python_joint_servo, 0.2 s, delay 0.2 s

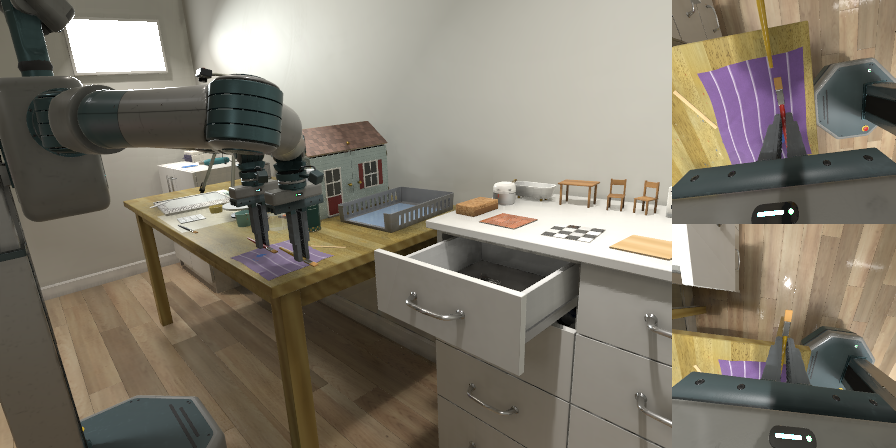R joints 87 71 -103 126 -100 77 -33, 459 -381 147, 1 1 -100, -100 1 -1, 8. L joints 80 -7 -95 93 79 -87 10, 456 -183 136, 0 1 -100, -100 1 0, 8. Torso joints 667. Base. Camera -23 -1204 484, 56 78 -27, 79 -60 -9
right.servo_j([1.523, 1.237, -1.791, 2.191, -1.751, 1.349, -0.580])
right.gripper.move(0.008)
left.servo_j([1.395, -0.125, -1.660, 1.628, 1.387, -1.521, 0.183])
left.gripper.move(0.008)
torso.move(0.667)
base.move(0.000, 0.000, 0.000)

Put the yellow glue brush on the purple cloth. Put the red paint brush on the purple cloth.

right.servo_j([1.510, 1.346, -1.791, 2.263, -1.762, 1.365, -0.618])
right.gripper.move(0.000)
left.servo_j([1.390, -0.152, -1.656, 1.593, 1.384, -1.518, 0.176])
left.gripper.move(0.000)
